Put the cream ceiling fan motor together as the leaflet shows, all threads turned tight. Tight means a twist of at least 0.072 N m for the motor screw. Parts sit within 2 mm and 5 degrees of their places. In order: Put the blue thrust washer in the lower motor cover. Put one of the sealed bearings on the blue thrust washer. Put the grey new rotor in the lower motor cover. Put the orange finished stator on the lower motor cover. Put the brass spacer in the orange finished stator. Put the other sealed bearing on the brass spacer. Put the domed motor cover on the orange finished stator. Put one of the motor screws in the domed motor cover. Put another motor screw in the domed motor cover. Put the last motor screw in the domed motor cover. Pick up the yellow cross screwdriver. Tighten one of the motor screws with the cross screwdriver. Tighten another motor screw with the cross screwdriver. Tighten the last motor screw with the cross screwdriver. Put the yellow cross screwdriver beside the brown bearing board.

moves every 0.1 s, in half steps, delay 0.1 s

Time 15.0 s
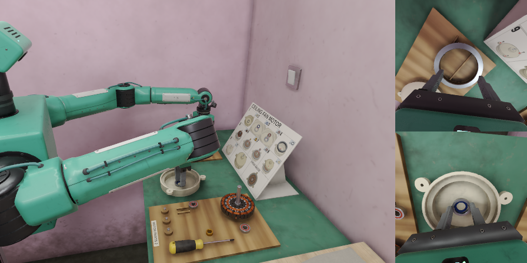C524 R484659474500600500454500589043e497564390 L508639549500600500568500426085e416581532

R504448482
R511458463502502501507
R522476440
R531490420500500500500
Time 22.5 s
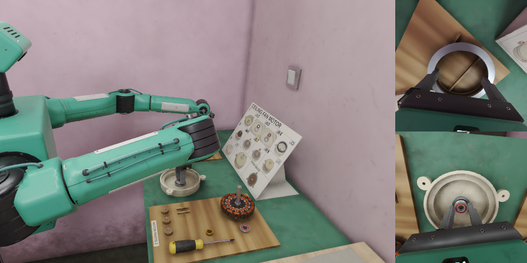C524 R485657474500600500454500589034e497565389 L506654550500600500567500426105e414589533

R499510497
R499510497
R499514497
R499518497
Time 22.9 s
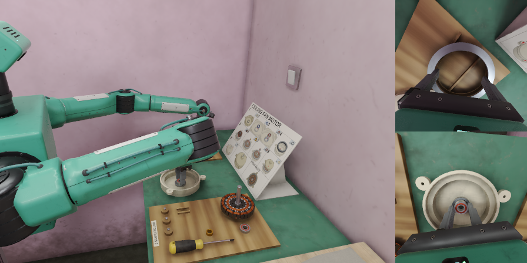C524 R485658474500600500454500589034e497566390 L506654550500600500567500426105e415589532

R499522497
R499520497
R499498497 L499498497
hold
hold
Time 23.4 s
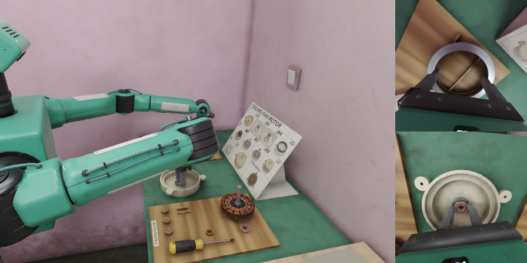C524 R485659474500600500454500589033e497566390 L506654550500600500567500426105e414589533

L498498499
hold
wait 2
R499500497500500500510 L497472492
R499498497500500500509 L493448486
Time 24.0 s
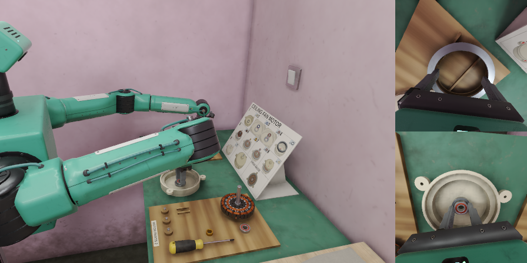C524 R485659474500600500454500589037e497566390 L505653550500600500568500426105e414588533

R499490497 L492438474
R496482494 L488452468
R498484495 L491472476
R499492497
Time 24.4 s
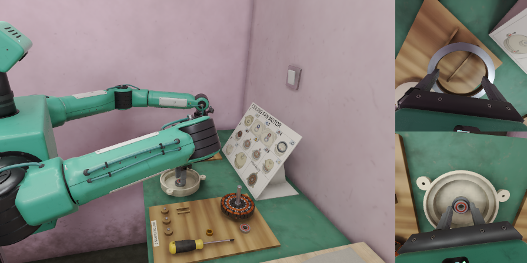C524 R484657474500600500454500589042e497565389 L504645545500600500568500426105e411584535

L500492496
hold
R497498496500500500480
hold
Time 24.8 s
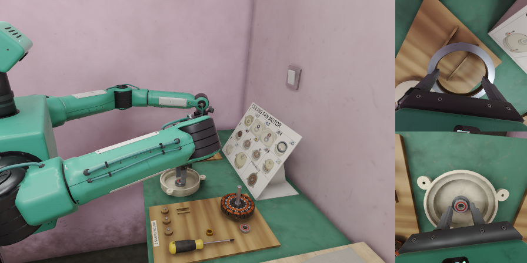C524 R485656474500600500454500589036e497565389 L504645545500600500568500426105e411584535

hold
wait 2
R499504497
R499512497
R499516497
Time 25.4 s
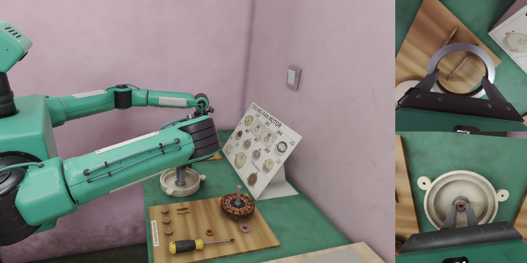C524 R484657474500600500454500589022e497565389 L504645545500600500568500426105e411584535

R500518496
R500526496
R500534496
R500540496500500500500
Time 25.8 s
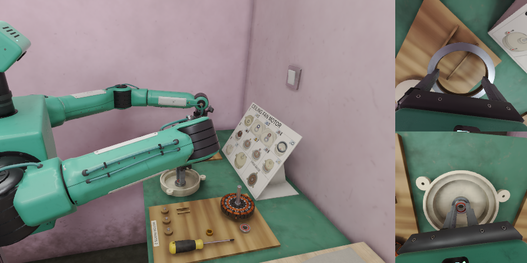C524 R484658475500600500454500589022e497566390 L504644545500600500568500426105e411584535

R500542496
R500544496
hold
hold
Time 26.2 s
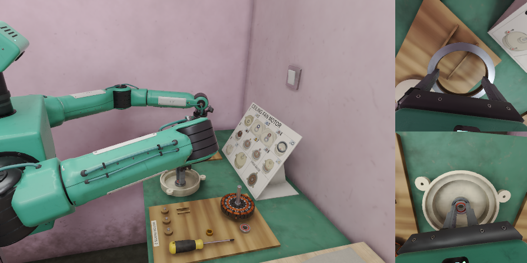C524 R484658475501600500454500589023e497567390 L504644545500600500567500426105e412584535

hold
R500532496
R500520496
R500508496
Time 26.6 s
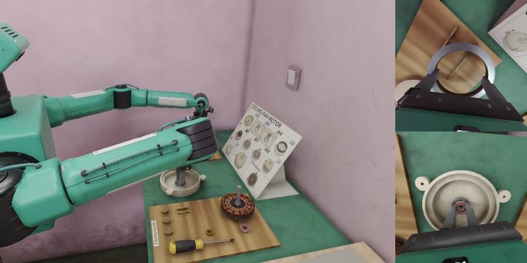C524 R484658475501600499454501589023e497566390 L504645545500600500568500426105e412584535

R500492496
R500474496
R498454495 L494490490
R506434487e502464481 L485490462
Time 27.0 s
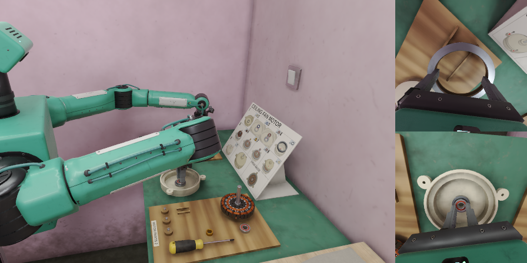C524 R485654474500600500454500589022e498564388 L504645545500600500568500426105e411584536

R523424475502500501520e507462470 L475494431
R550434455e516466448 L469496406
R574452437500500500500e523482433 L467498396
R587464428e525494428 L465498391
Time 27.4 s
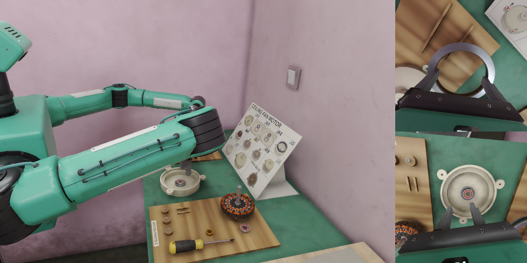C524 R494641467500600500454500589042e500556378 L499645528501600500568500426105e406584539

R589468427e521494426 L464498393
R589468427 L462498392499500502500
R588468426 L462498392
R588468426 L465498391
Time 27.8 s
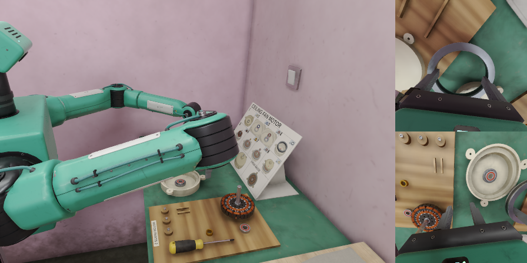C524 R513634452500600500454500589042e504554362 L491646506500600500568500427105e405584540

R589468427 L465500391
R590468427e506498445 L464500393
R584470429e502496453 L464498397
R567474441501500498500 L469496415
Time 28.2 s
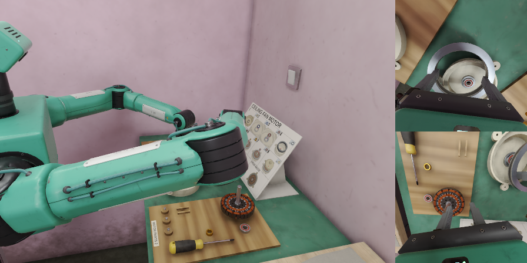C524 R532628437500600500454500589042e506553349 L485647485500600500568500427105e408585537

R548482459 L477498436
R528488478 L488496465
R511494492
hold
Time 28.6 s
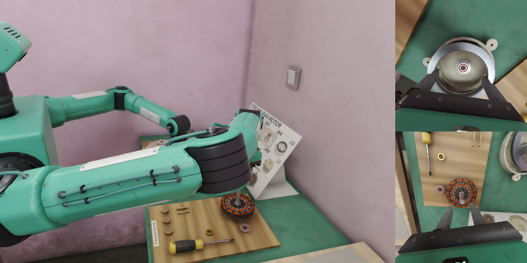C524 R539626431500600501454499589042e506554344 L482647476500600500568500426105e411586535

hold
R496498498
hold
hold
hold
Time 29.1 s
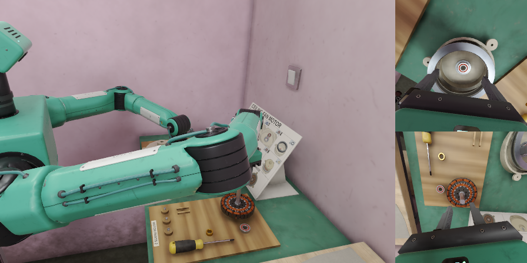C524 R539626431500600500454500589042e506554344 L482647476500600500568500426105e411586535

R496498500
hold
R496498500
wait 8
L498496499
L503498499
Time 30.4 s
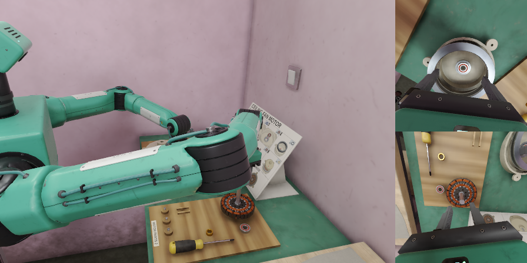C524 R539626431500600500454500589042e506554345 L482647476500600500568500426105e411586535

L505500498
L507500499
L504500500
L503502499
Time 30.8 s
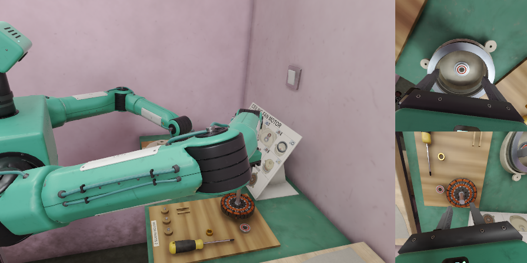C524 R539626431500600500454500589042e506554345 L484649476500600500568500426105e412586535

L501502498
L500504500
L500504500
L498506499
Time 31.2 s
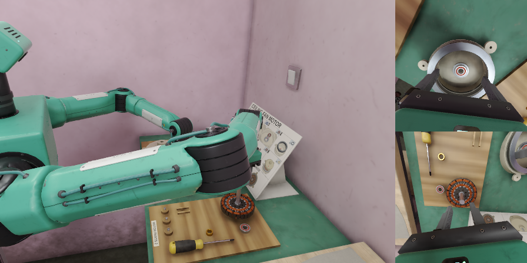C524 R538626431500600500454500589042e506553345 L484650476500600500568499426105e412587534

L498508499
L498512499
L500512500
L498504499
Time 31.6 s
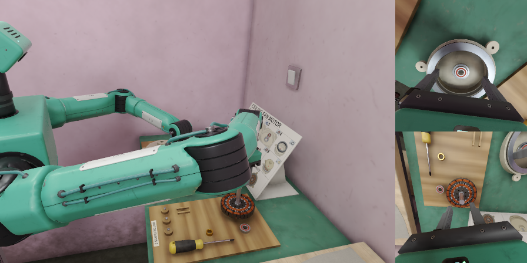C524 R539626431500600500454500589042e506554345 L484652476500600499568499426104e412589534

L496504500
hold
hold
R496526500
R493554501
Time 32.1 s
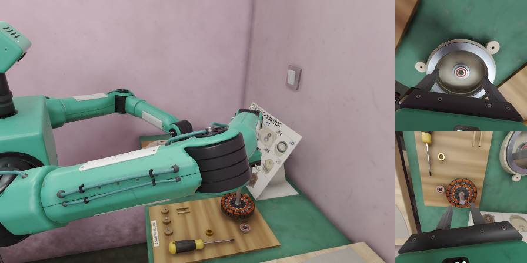C524 R539626431500600501454500589042e506554345 L484652476500600499568499426104e412589534

R493570501
R496568500
R498562499e508532517
R498552499e505524513
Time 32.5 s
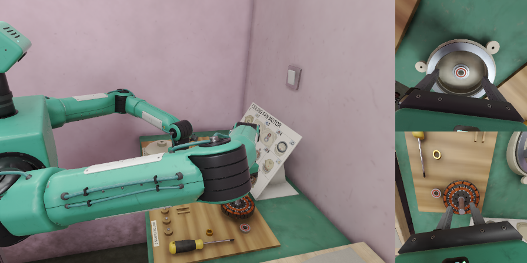C524 R538640431500600500454500589042e508561346 L484652476500600499568499426105e412589534

R498528499
R498510499
hold
R498498499500500500465
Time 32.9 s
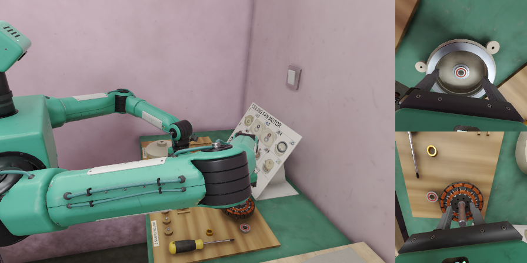C524 R538646431500600500454500589042e508563347 L484652476500600499568499426105e412588534

hold
hold
hold
hold
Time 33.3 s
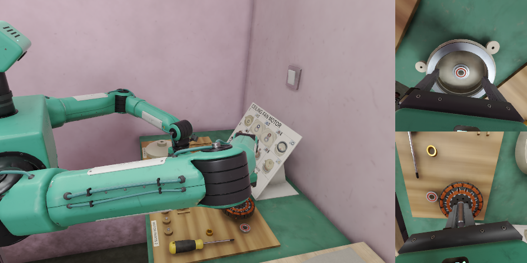C524 R537646431500600500454500589014e508563347 L484652476500600499568499426105e412588534

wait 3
L496506500502500501490
L496506500502500501490
L496506500502500501490
L498500499500500500495
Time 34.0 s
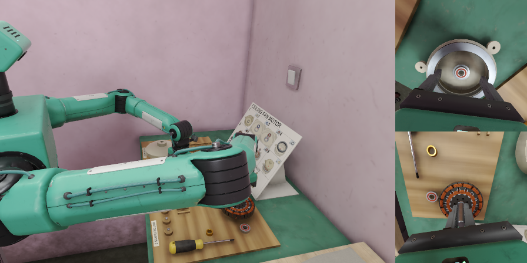C524 R537646431500600500454500589015e508563347 L484653476500600500568500426095e412589534

hold
hold
R498486499
R499464497 L498496499
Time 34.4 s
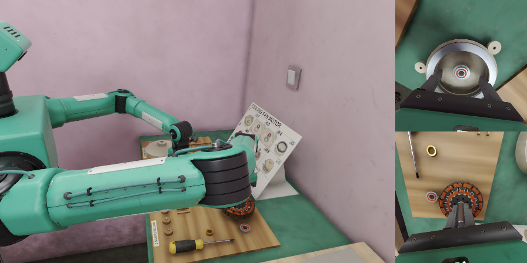C524 R538646431500600500454500589015e508563347 L484654476500600500568500426090e412589534

R490442506 L496486498
R471430519 L495466497
R444436540 L490454513
R424460557e493478548 L482452538
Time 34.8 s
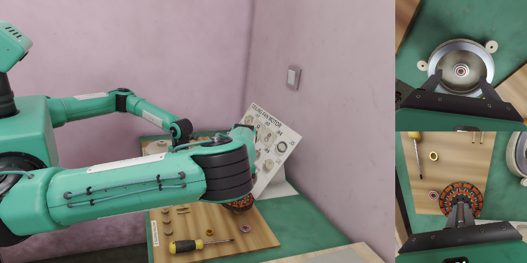C524 R533636435500600500454500589015e507558348 L484648477500600500568500426090e412586535

R412482569e493488563 L470460568500500500480
R407492571e491492566 L459474591
R410490570500500500500e489496570 L455482605
R410488568e486494571 L452482606
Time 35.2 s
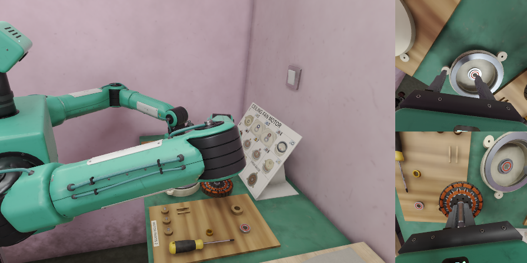C524 R515635450500600500454500589015e505555360 L477642494500600500568500426070e398583544

R409490566e483494574 L451482603
R409490566e480496575 L453484604
R410492564e477496573 L455484605
R412492565e473500576 L454482607
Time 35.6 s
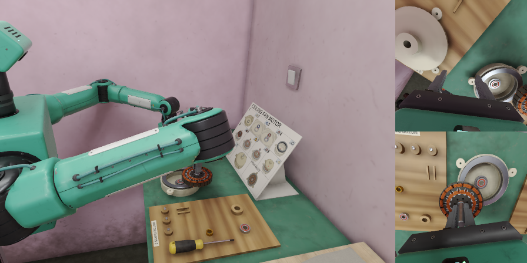C524 R497635464500600500455500589015e501553374 L467639517500600500568500426070e381581551

R423494555e474502570 L453482604
R441496541e479506554 L454482602
R466498521e487508536 L460482590
R486496507e494506517 L469486570
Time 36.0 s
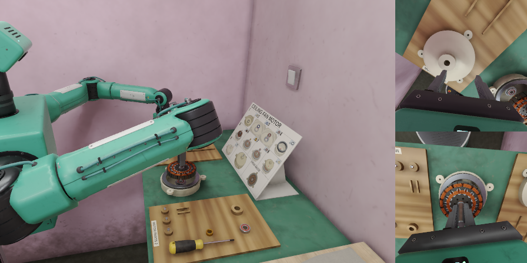C524 R484636474500600500454500589015e497554385 L458636538500600500568500426070e366580554

Re498504508 L481490544
L491494520
L496496505
hold
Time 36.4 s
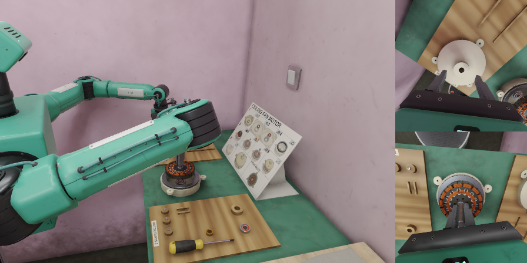C524 R484636474500600500454500589015e497554385 L456635545500600500568500426070e363580554

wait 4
R500490496
hold
R500490496500500500500
hold
hold
hold
